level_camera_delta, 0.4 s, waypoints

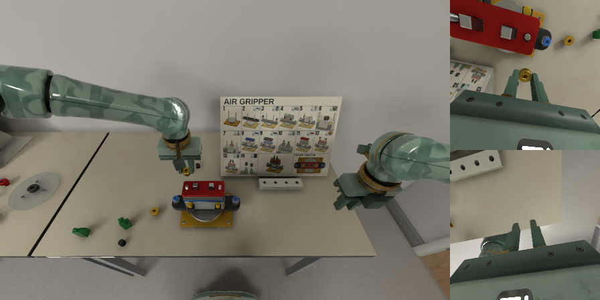R 321 451 207, 0 100 0, 100 0 1, 23. L -121 451 325, 0 100 0, -100 0 0, 25. Base. Head 0 48. Camera 593, 0 74 67, 100 0 0

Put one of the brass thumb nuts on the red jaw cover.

R500500500 L550452495500500500475 B500500500
